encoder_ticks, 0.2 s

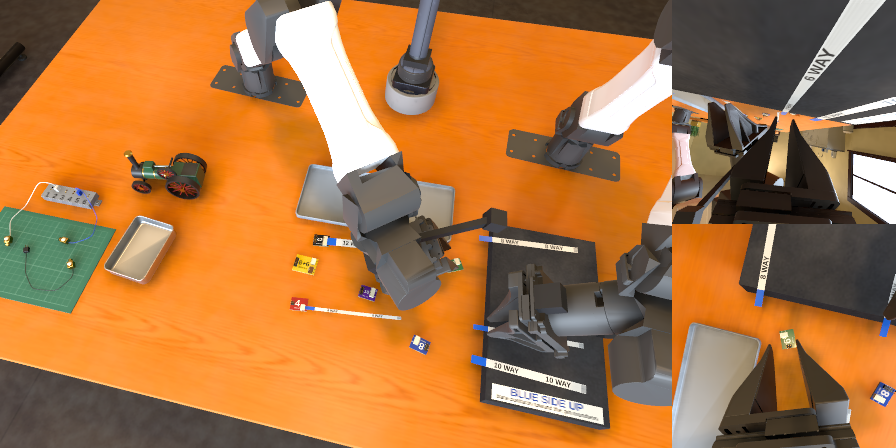R joints 44 50 65 58 61 106, 342 135 28, -26 42 -87, 87 50 -1, 31. L joints -2 22 102 50 42 -81, 435 213 44, 9 -74 -67, 99 13 -1, 18. Camera 651 56 620, -46 -15 -87, -30 95 -1
2546,2611,2791,2711,2745,3251,31,2030,2297,3205,2621,2528,1123,18

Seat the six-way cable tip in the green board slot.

2546,2614,2797,2696,2744,3253,31,2036,2297,3216,2602,2528,1129,18
